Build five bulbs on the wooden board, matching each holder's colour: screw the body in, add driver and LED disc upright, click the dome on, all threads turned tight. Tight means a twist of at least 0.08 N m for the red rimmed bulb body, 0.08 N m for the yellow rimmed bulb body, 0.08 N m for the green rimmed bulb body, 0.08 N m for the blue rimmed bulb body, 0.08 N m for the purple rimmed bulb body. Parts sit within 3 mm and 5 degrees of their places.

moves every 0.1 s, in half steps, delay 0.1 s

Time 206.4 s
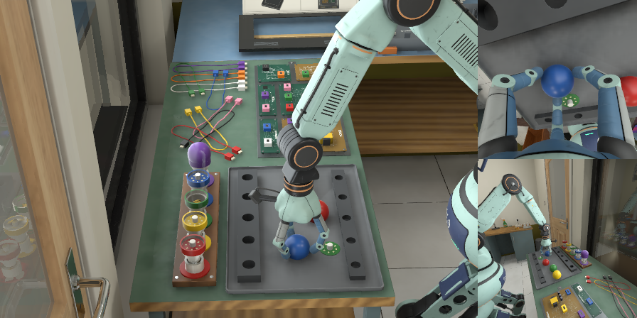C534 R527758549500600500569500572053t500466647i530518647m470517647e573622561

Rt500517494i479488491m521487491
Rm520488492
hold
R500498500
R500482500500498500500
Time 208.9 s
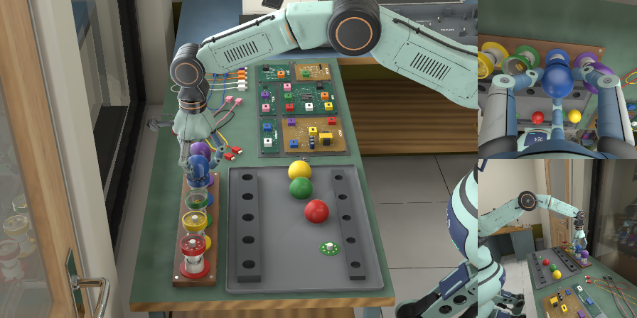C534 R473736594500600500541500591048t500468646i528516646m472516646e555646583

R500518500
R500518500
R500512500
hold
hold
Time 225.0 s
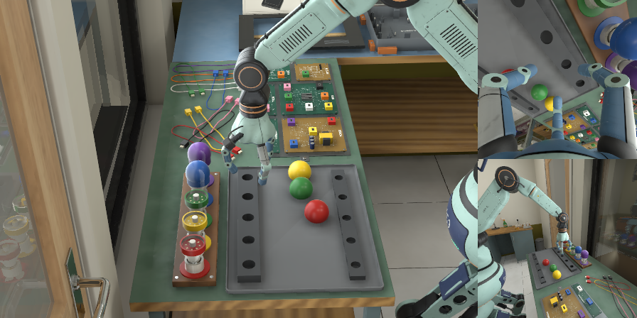C534 R508737590499600500461500592073t500456646i539522646m462522646e576619580

R588524539502510499500
R585530539500510500500
R569534532499510498500
R542538520501508497500
R517530509502504499500
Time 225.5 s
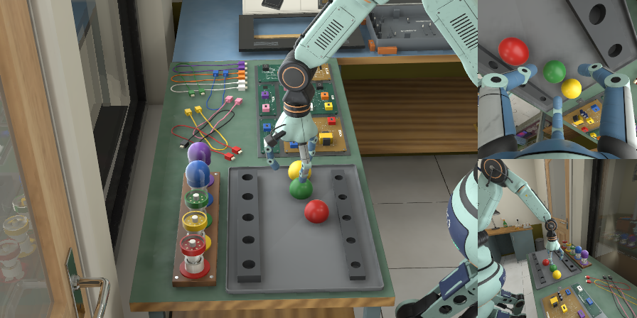C534 R532745601500600500471500596073t500456646i539522646m462522646e583614585

R505514501
hold
R500500500
hold
R498514501t500505500i496498500m504497500
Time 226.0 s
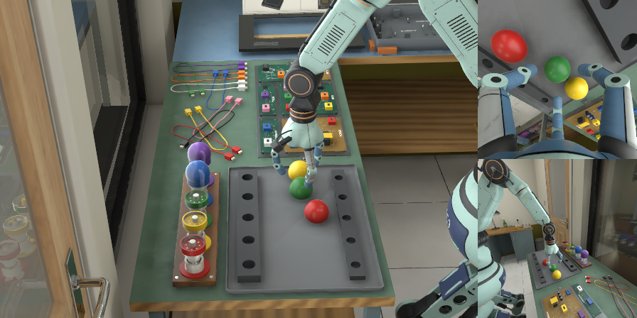C534 R533748602500600500472500596073t500456646i539522646m462522646e582615585

R500538500
R500544500i496498500
R500530500t500504500i496498500m504498500
R500514500t500504500i496498500m504498500
R500506500t500504500i496498500m504498500
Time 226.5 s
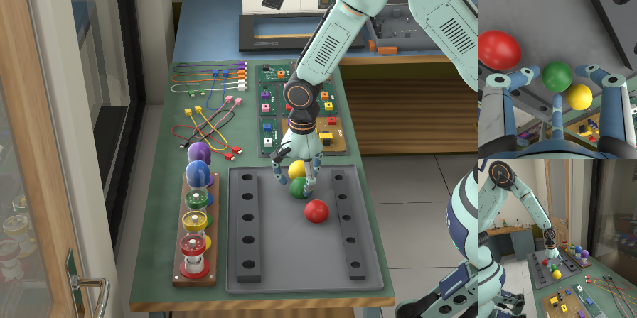C534 R533755602500600500472500596063t500461646i534520646m466519646e577619586

Rt500504500i496497500m504498500
Rt500504500i496497500m504498500
Rt500504500i496498500m504498500
Rt500504500i496498500m504498500
Rt500499500i496498500m500499500
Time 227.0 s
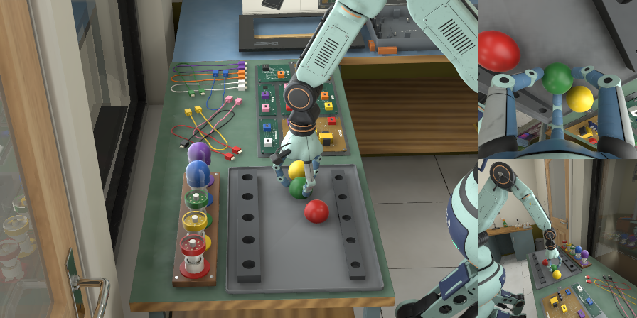C534 R533756602500600500472500596049t500468646i528516647m472516647e577619587

Rt500505499i493496498m507496498
Rt500511496i486492494m515491494
R500490500t500517494i481489491m522488491
R500470500m520489491
R483454491
R455446478
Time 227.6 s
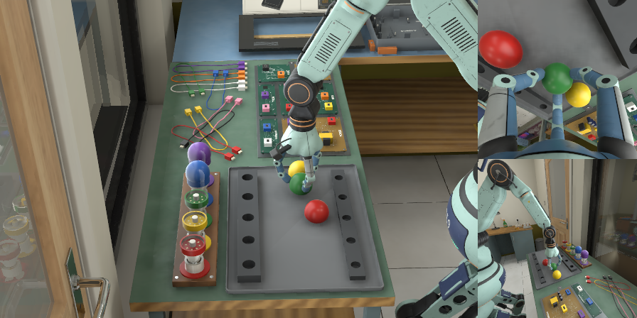C534 R532752602500600500472500596045t500469646i526515646m474515646e579618586

R430446467
R415454461
R411462459
R411466459
R411468459
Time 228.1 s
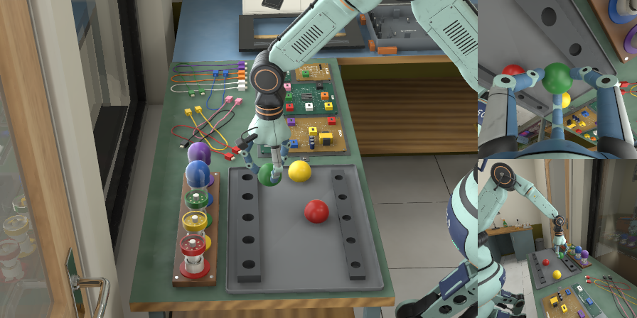C534 R512739592500600500472500596045t500469646i526515646m474515646e577618581

R410468460
R409470458
R409474458
R409478458
R408482456
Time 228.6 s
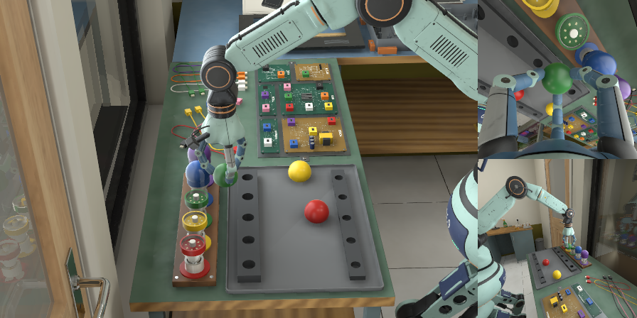C534 R484730579501600500472500596045t500469646i526515646m474515646e563632576

R424500465
R456522479i481490492m518488492
R483526494
R495514499
hold
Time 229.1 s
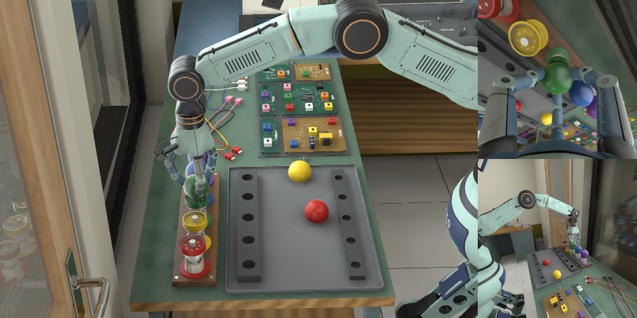C534 R473734574500600500472500596045t500469646i526515646m474515646e556644573

hold
hold
R500508500
R498518501
R498520501500502500500
R498516501
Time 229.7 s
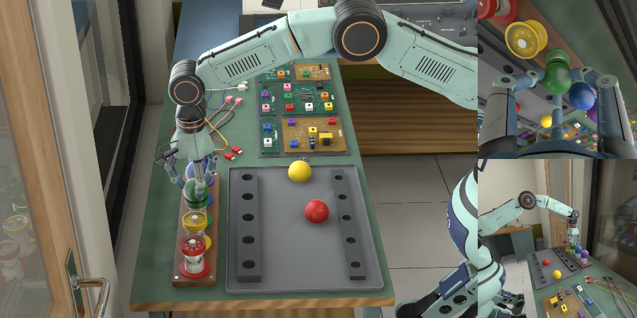C534 R473736574500600500472500596045t500469646i526515646m474515646e555644573

R500516500
R502520499
R500530500
R500536500
R500538500
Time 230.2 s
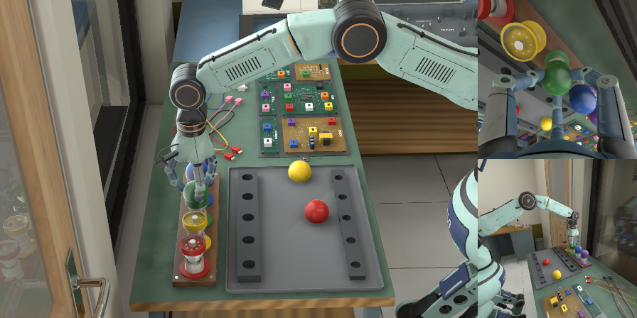C534 R473738574499600500473500596045t500469645i526515645m473515645e555645573

R500534500
R500522500
R500508500
R500500500
R500496500
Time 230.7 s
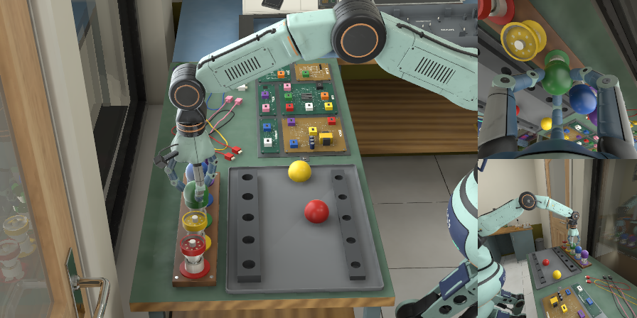C534 R473738574500600500473500596045t500469645i526515645m473515645e555645574

R500494500
hold
Rm520489492
hold
Rt500511496i486492494m515492494
R500498500t500504499i495497498m505497498
R500500500t500499500i501501500m499500500
Rt500497500i503502500m497501500
R500496500t500495500i504502500m496502500
R502478499t500488500i510506500m489506500
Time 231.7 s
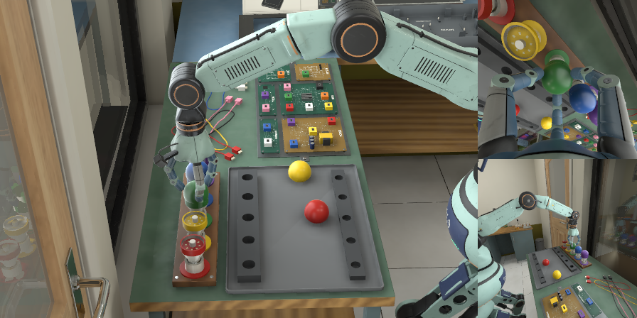C534 R473737574500600500473500596052t500466646i529517646m470516646e555645573

R506460503t500491500m491506500
R528456521500504500500m494504500
R554464541500508500500
R570482554500510500500t500499501i501500501
R580500558500510500500i501500501
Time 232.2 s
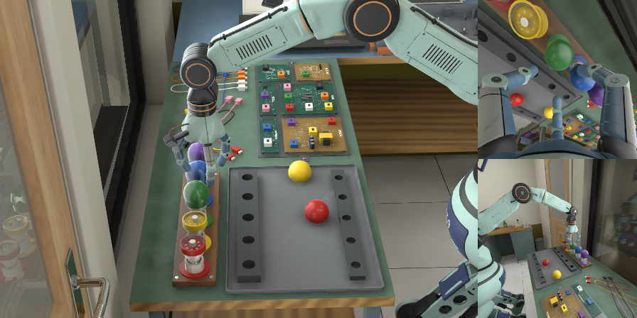C534 R483728582500600500478500597071t500457646i538522646m462521646e564632577

R581512560499510498500
R578516559499508498500
R578520559502508499500
R578522559502510499500
R577524557499510498500
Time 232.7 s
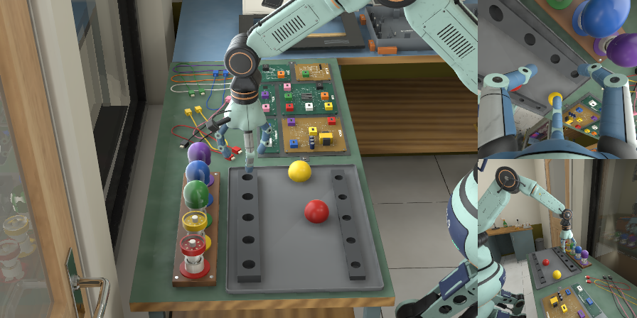C534 R503732597499600500485500599072t500456647i538522647m462521646e574621582

R577526557499510498500
R577528557502510499500
R576530555502510499500
R573532555500508500500
R569538552500508500500
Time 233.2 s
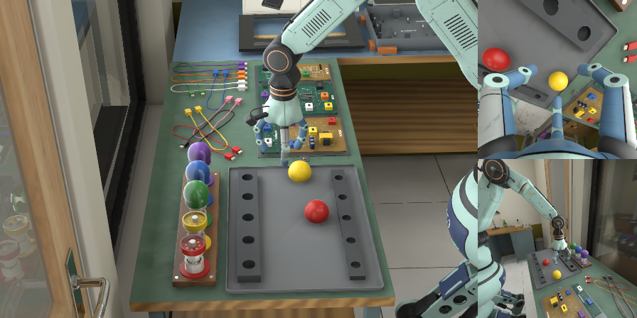C534 R524740612499600500495500600072t500456647i538522647m462522646e582616588

R549540536502508499500
R524538518501506497500
R508524507
hold
hold
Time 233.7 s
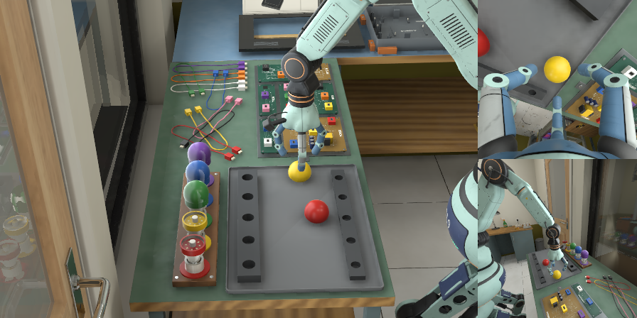C534 R533748619500600500500500600072t500456647i538522647m462522646e581617593

hold
R498524501t500505500i495497500m504498500
R498548501
R499542498t500505500
R499522498t500506500i495497500m504498500
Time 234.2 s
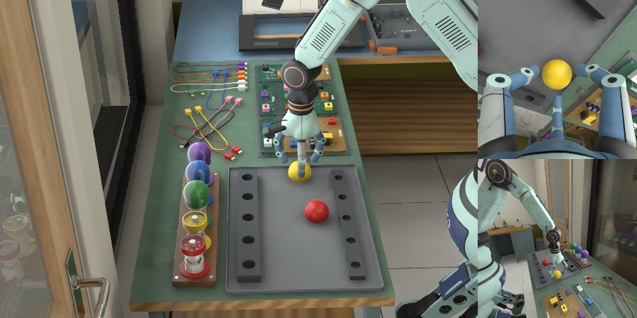C534 R533754619501600500500500600064t500460647i535520647m465520646e578620594

R500508500t500506500i495497500m504498500
Rt500506500i495497500m504498500
Rt500506500i495497500m504498500
Rt500506500i495497500m504498500
Rt500506500i498499500
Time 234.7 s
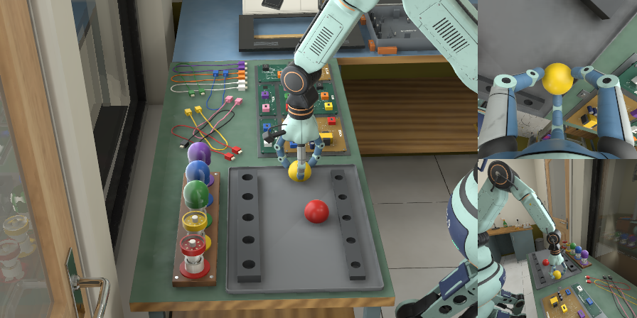C534 R533756619500600500500500600049t500469647i528516647m470517646e577622595

Rt500502499i498499499m501499500
Rt500508497i490494496m509494497
Rt500513494i482489492m517490493
R500498500t500517493i478486490m521487491
R500480500m520488492
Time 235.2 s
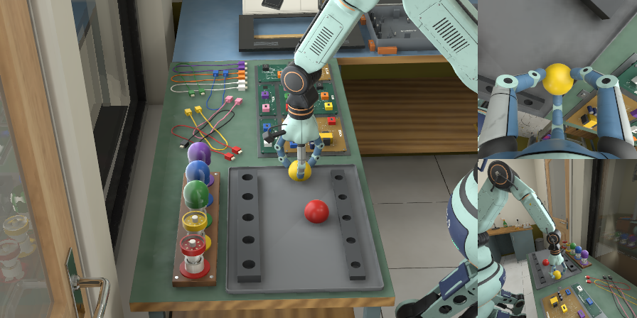C534 R533756619500600500500500600045t500471646i526516646m472516646e577621595

R497462495
R477450472i479488491
R452448449
R438454437
R434462430
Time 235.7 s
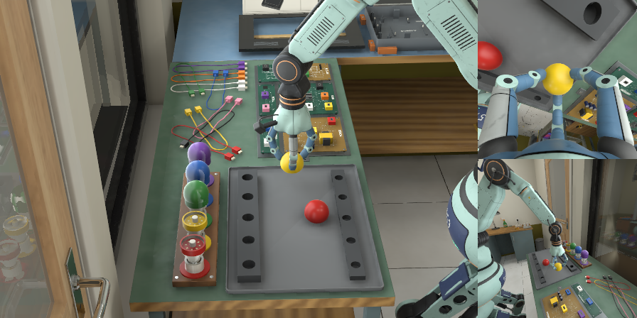C534 R526745612500600500500500600045t500472646i526515646m472516646e580617590

R433466428
R433470428
R433472428
R432472426
R432472426
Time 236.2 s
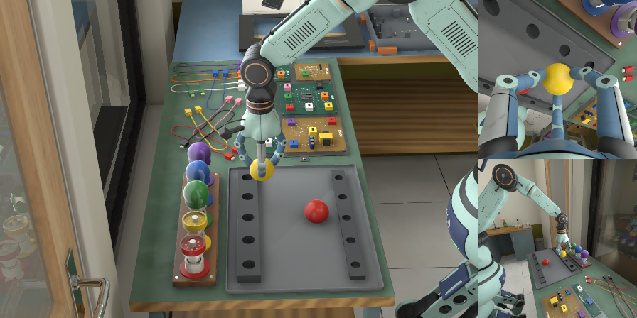C534 R508736592501600500500500600045t500472646i526515646m472516646e576619581

R432474426
R432476426
R432478426
R432480426499502503500
R432484426
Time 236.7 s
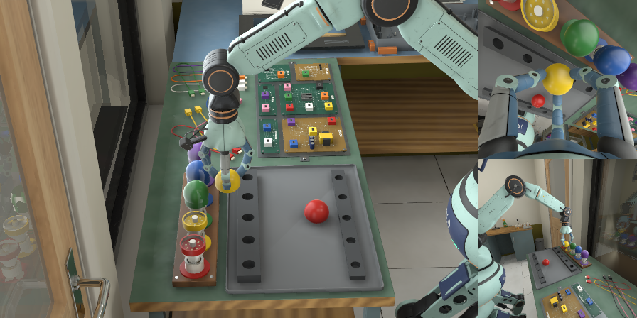C534 R487728569500600500500500600045t500472646i526515646m472516646e566629571

R432496426
R434510430
R456528456
R482538480
R496524498
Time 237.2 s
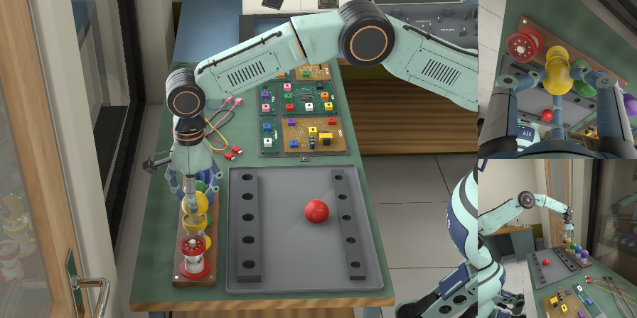C534 R473733554500600500501500600045t500472646i526515646m472516646e556644564

R500508500
hold
R500500500
R500502500
R498510501
R498516501
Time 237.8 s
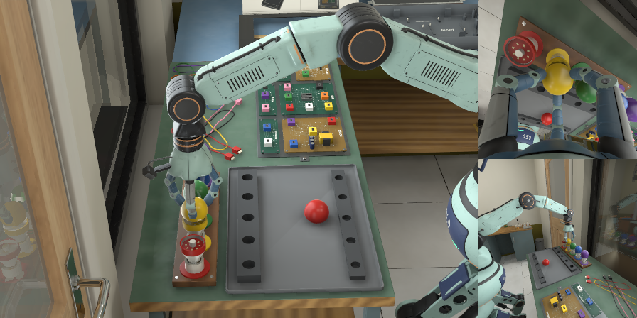C534 R473735554500600500501500600045t500472646i526515646m472516646e555645564

R500516500
R500516500
R500518500
R500522500
R500532500
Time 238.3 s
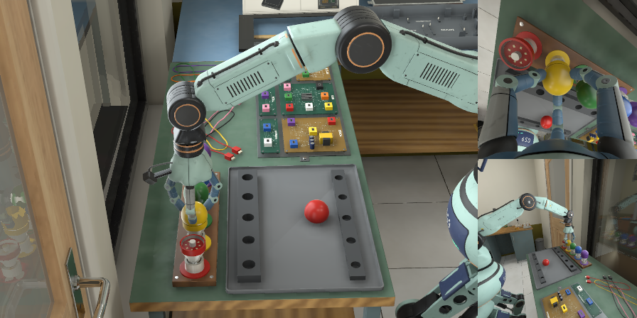C534 R473737554499600500501500600045t500472646i526516646m473516646e555646564

R500538500
R500540500
hold
R501524502
R501510502
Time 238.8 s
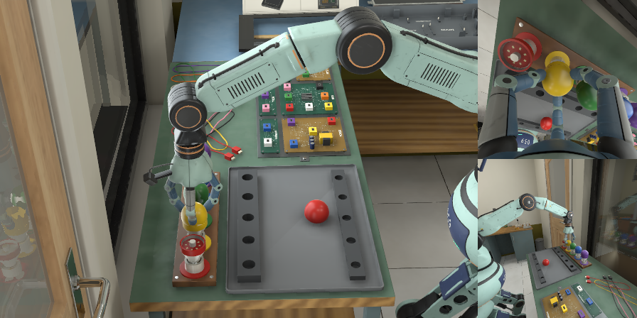C534 R473738554499600500501500600045t500471645i526515646m473516645e555646564

R500504500
R500498500
R501498502
R500498500
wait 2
R500500500t500508498i489494497m510494497
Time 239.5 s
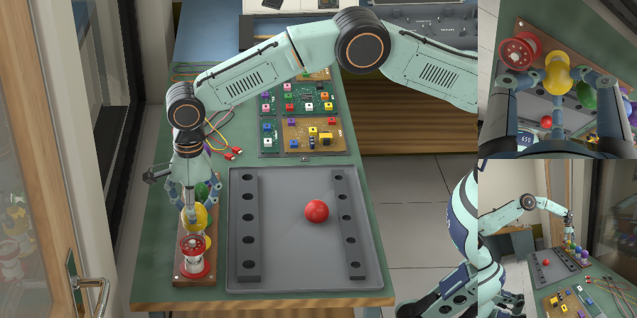C534 R473737554500600500501500600046t500470646i527515647m472516646e555646564

R500502500t500499500i500499500m501500500
Rt500498500i502501500m498501500
R500498500t500496500i503502500m497502500
R500480500t500489500i509505500m491505500
R508462502500498500500t500487500i511506500m489506500
R541464515500494500500t500491500i508505500m493504500
R577478529500492500500m498501500
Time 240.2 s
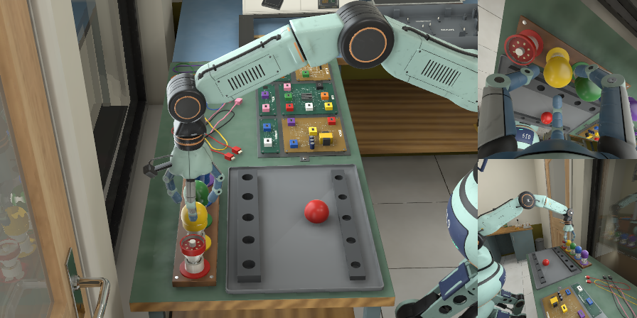C534 R475732555500600500499500600069t500458646i536521647m463521646e556643564

R596494534500490500500i501501500
R600508537499488498500
R600516537501488497500
R600520537501488497500
R599522535501490497500
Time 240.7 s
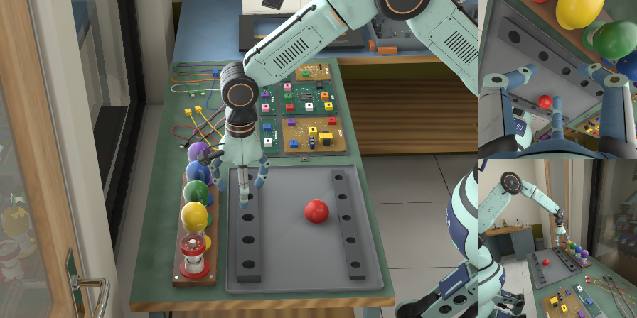C534 R501733565499600500489500599072t500456646i538522647m462522646e572622569

R600522537502490499500
R600524537500488500500
R599526535499488498500
R596530534501490497500
R588536532501490497500
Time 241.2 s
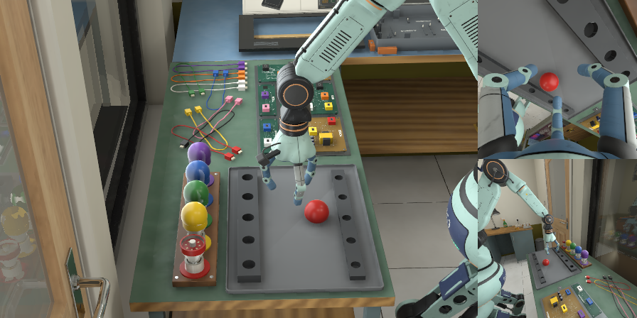C534 R531740576499600500478500597072t500456646i538522647m462522646e587610574

R564540523501492497500
R533540513500494500500
R512526505500496500500
hold
hold
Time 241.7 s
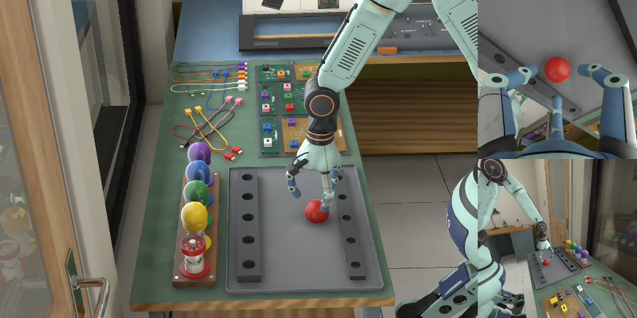C534 R540748579500600500473500596072t500456646i538522647m462522646e587611575

hold
R500524500t500505500i496497500m504498500
R500548500
R498542501t500505500i496497500
R498522501t500505500i495498500m504498500
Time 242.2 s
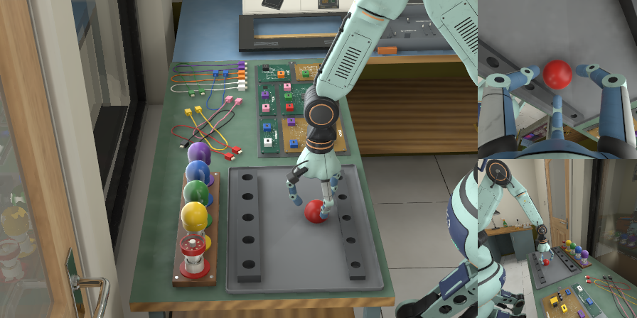C534 R541754579500600500473500596064t500460646i535520647m465520646e582614576

R502508499t500505500i495498500
Rt500505500i495498500m504498500
Rt500505500i496497500m504498500
Rt500504500i496497500m503498500
Rt500504500i496497500m503498500
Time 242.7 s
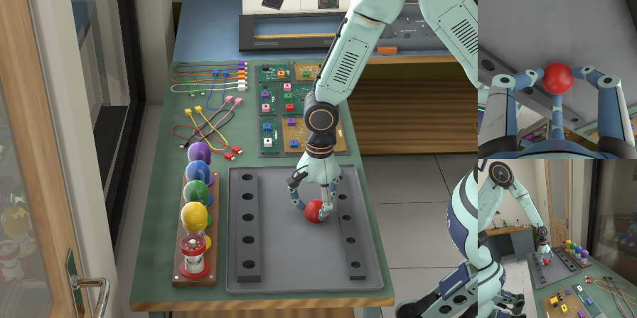C534 R540756579500600500473500596049t500469646i528516647m471517646e580615576

Rt500502500i498499500m503498500
Rt500499500i500500499m503498501
Rt500504499i494496498m504498499
R500498500t500511497i486492495m511493496
R500482500t500517494i479488491m518489492
R494462497t500517493i479488490m519489491
R470450480i480488491
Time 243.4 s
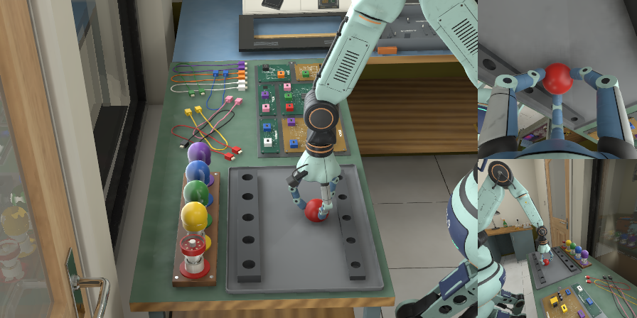C534 R540753579500600500473500596044t500471646i526515646m473515646e583613575

R440448461t500516494m520489491
R423456450i480487491
R418462446
R417468444
R414472443
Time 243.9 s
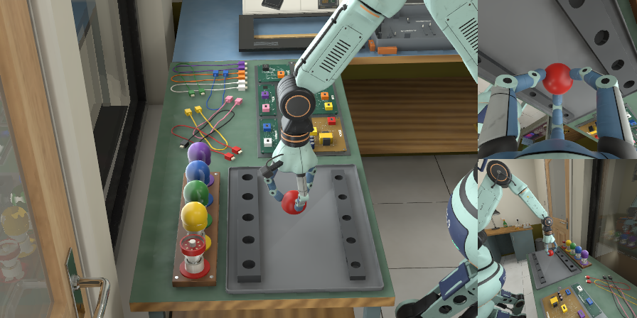C534 R524742569500600500473500596044t500471646i526515646m473515646e582613571

R414474443
R415474445
R414474443
R414476443
R415478445
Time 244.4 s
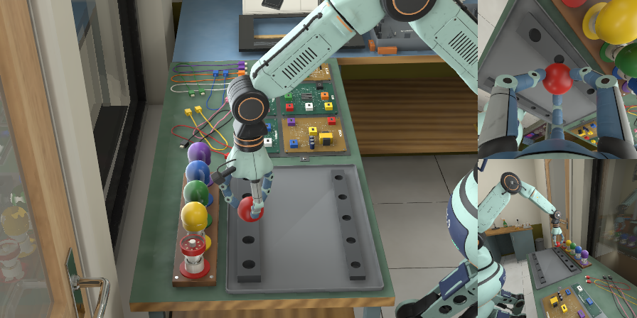C534 R501734553500600500473500596044t500471646i526515646m473515646e572623565

R414480443
R411484443
R415492445
R441514462
R470530480
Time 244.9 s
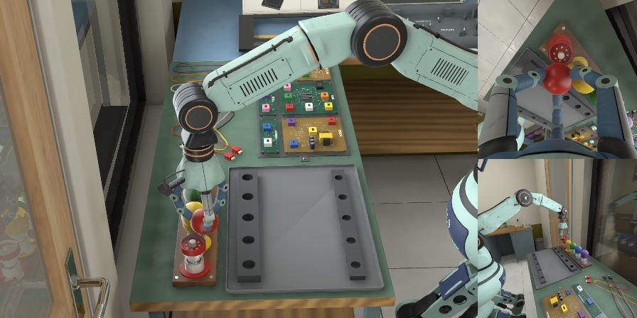C534 R476730536501600500473500596044t500471646i526515646m473516646e556646556

R488520495
hold
R500500500
R500500500i481487491m520489491
R500502500
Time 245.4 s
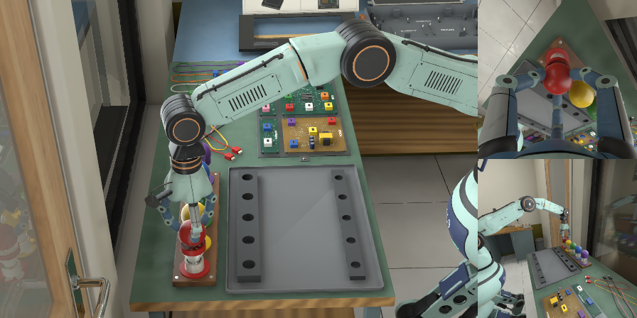C534 R473734535500600500473500596044t500471646i526515646m473516646e555648555

R500508500
R500516500
R498518501
R498516501
R500516500
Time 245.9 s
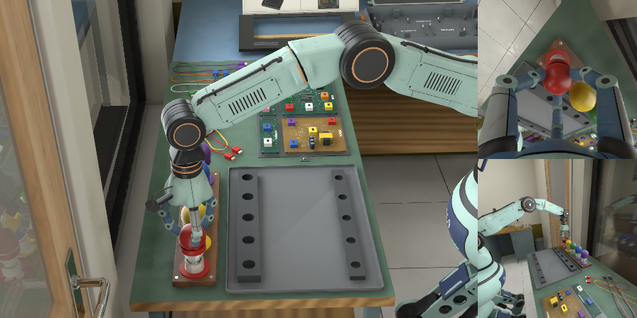C534 R473737535500600500473500596044t500471646i526515646m473516646e554650555

R500522500
R500530500
R500538500i479488491m518489492
R500538500
R500536500
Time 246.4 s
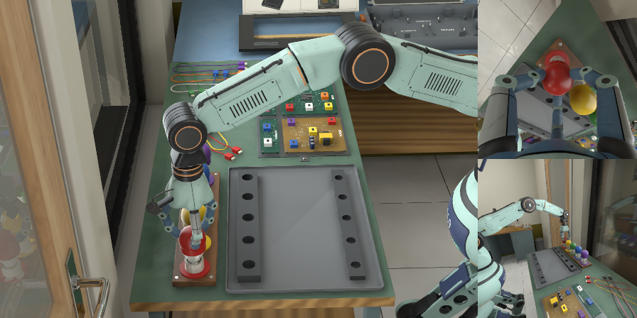C534 R473738535499600499473500596044t500471646i526515645m473516645e554650555

R500524500
R500510500
R500502500
R500496500
R500496500
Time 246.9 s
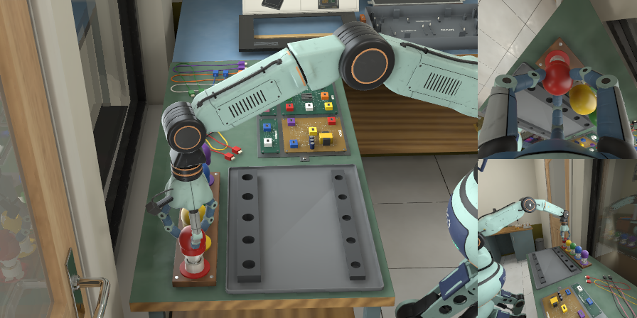C534 R473738535500600500472500596044t500471646i526515646m473516645e554650555

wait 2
R500500500t500508497i489494496m510494497
R500502500t500500499i499500500m501500500
R500500500t500498500i502501500m498501500
R500496500t500496500i503502500m497502500
R500478500t500489500i509505500m491505500
R504458502t500476501i520511500m480511501
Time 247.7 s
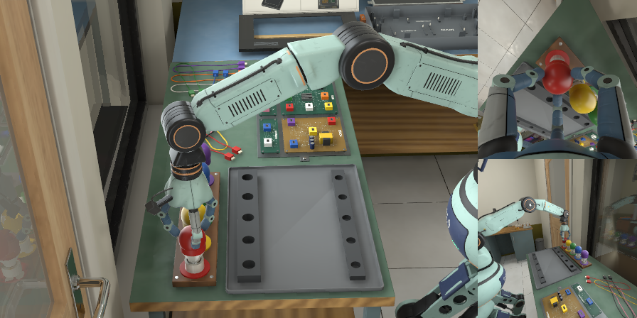C534 R473737535500600500473500596051t500467646i529517646m470517646e554650555

R523440517t500477501i520512500m481511501
R545430534i514508500
R564432546
R570446550
R558460540
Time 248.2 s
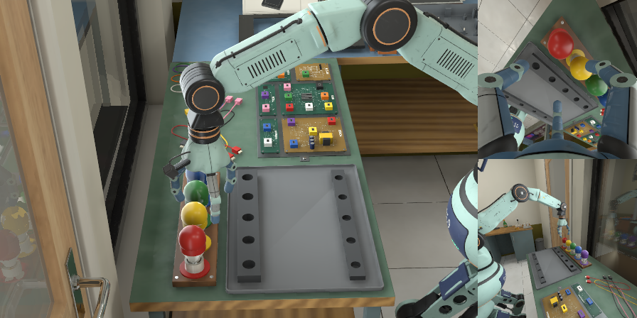C534 R484720543499600500473500596098t500443647i549529647m451529647e564633559

R541474527
R522488515
hold
R498500501
hold
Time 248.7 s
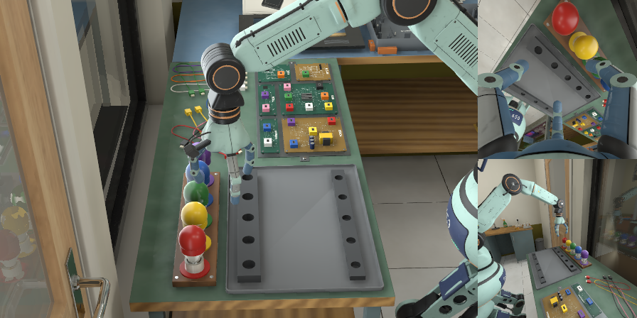C534 R491715548500600500473500596099t500442647i549529647m450529647e573622563

R500500500
hold
hold
hold
hold
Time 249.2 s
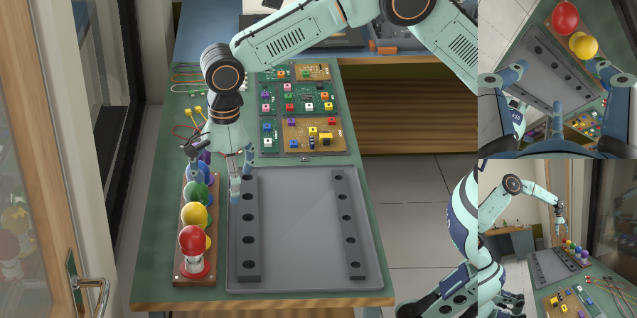C534 R491715548500600500473500596099t500442647i549529647m450529647e572623563

hold
hold
hold
